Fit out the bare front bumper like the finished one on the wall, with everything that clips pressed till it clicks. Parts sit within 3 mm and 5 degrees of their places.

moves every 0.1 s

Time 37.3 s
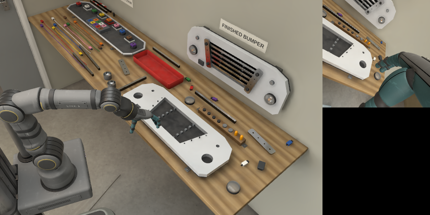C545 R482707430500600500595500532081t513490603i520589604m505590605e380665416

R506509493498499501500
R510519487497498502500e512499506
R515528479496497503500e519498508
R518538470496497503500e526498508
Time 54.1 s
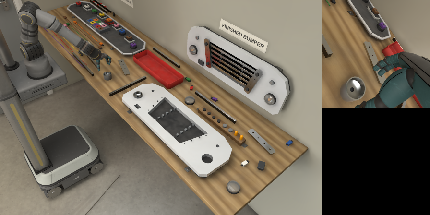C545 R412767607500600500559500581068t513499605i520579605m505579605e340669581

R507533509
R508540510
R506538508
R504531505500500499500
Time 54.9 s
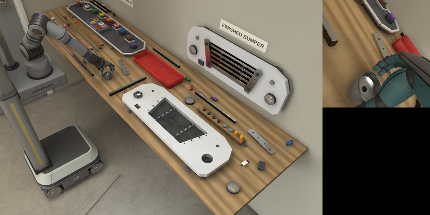C545 R415784610500600500559500581068t513499605i520579605m505579605e352678572

hold
hold
Rt500505500i500495500m500495500
hold
Ri500495500m500495500
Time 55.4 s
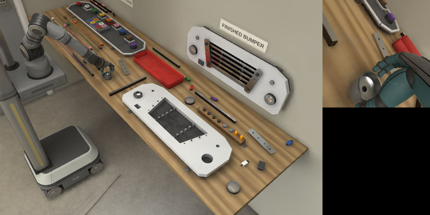C545 R415784610500600500559500581060t513502605i520575605m505575605e352679572

Rt500504500i500495500m500495500
Rt500505500i500495500m500495500
Ri500495500m500495500
Rt500504500i500495500m500495500
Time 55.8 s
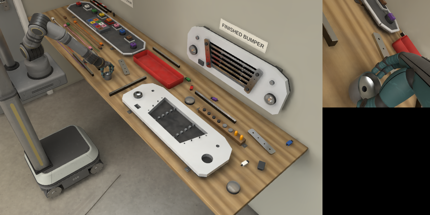C545 R415784610500600500559500581050t513507605i520570605m505570605e352679572

Rt500504500i500495500m500495500
Rt500504500i500495500m500495500
Rt499500500i499500500m500500501
Rt500506500i499498500m500498500
Rt500512499i499496500m500496499
Rt501515498i500494499m500494498
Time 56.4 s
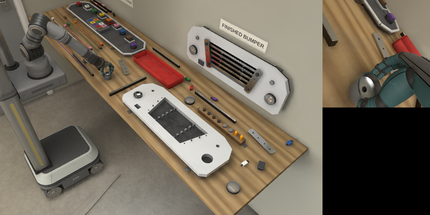C545 R415784610500600500559500581046t513508605i520567605m505568605e352679572

hold
R500494500t501515498i499492499m500492498
R500484500
R501468499
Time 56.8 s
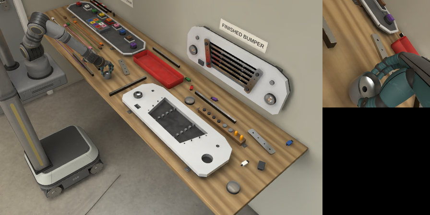C545 R415781610500600500559500581045t513509604i520567605m505568605e351677573

R501451498500501500500
R502445485500504500500
R503450465500510500500
R506464443500517501500
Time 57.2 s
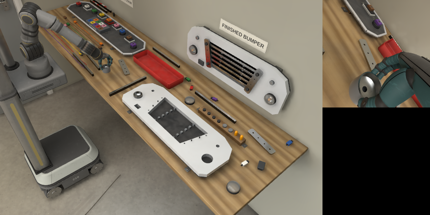C545 R415765604501600500564500577045t513509604i520567605m505568605e341670581

R507480428500521501500
R508491420500523501500
R508497417500524500500
R508500419500524500500
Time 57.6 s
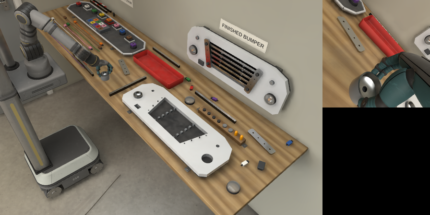C545 R418761578500600501582500557045t513509604i520567605m505568605e337669580

R507500424499522500500
R506500436499519500500
R505500451499514500500
R503500468499509500500
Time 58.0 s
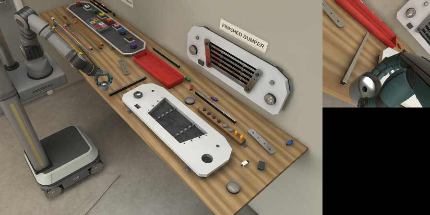C545 R419761559500600500591500541045t513509604i520567605m505568605e338671574

R502500483499505500500
hold
hold
hold
hold
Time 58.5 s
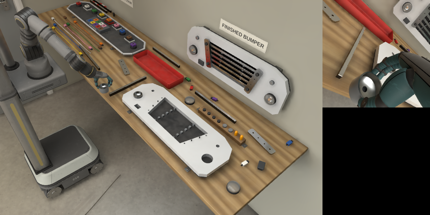C545 R419761555500600500593500537045t513509604i520567605m505568605e338671573

B500498500
B501494500
B503488500
B504480501
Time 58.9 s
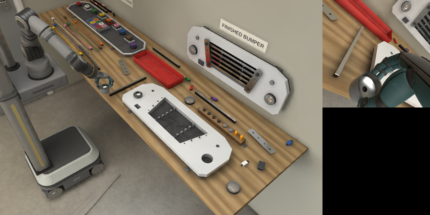C545 R422761553500600499593500537045t513509604i520567605m505568605e340671571

B506473501
B507467501
B508461501
B509455501
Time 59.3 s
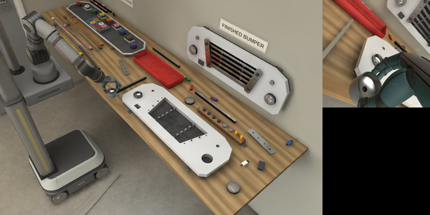C545 R433761543500600499593500537045t513509604i520567605m505568605e351671562

B510450501
B511445501
Rt500514499i500492500 B512441501
B513437501
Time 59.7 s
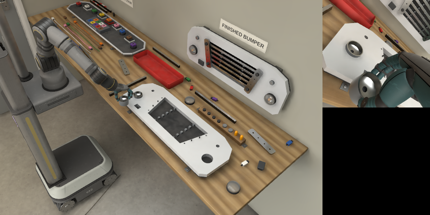C545 R452761527500600500593500537045t513509604i520567606m505567605e368671547

B514434502
B514431502
B515429502
B515427501
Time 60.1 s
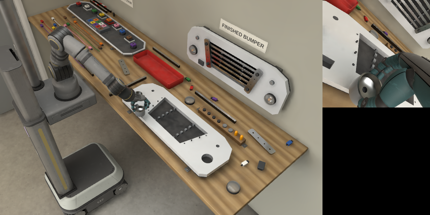C545 R474761508500600500593500538045t513509604i521566606m506567605e390671527

B515427502
B515427502
B515428502
B515429501
